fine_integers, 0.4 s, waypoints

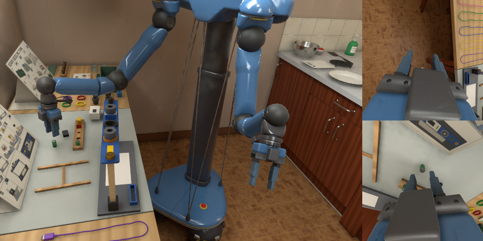R 609 -441 84, 3 -2 -100, -8 -100 2, 36. L 541 465 213, 56 14 -81, 47 -87 18, 51. Base. Camera 1248 516 813, -76 -38 -52, -49 87 8
60949,-44113,8437,31171,-1245,552,3646,54071,46539,21348,28606,8034,9501,5145,0,0,0

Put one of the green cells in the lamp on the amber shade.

61272,-44165,3495,31401,-473,54,3646,54070,46544,21343,28606,8035,9497,5145,11,-14,-2
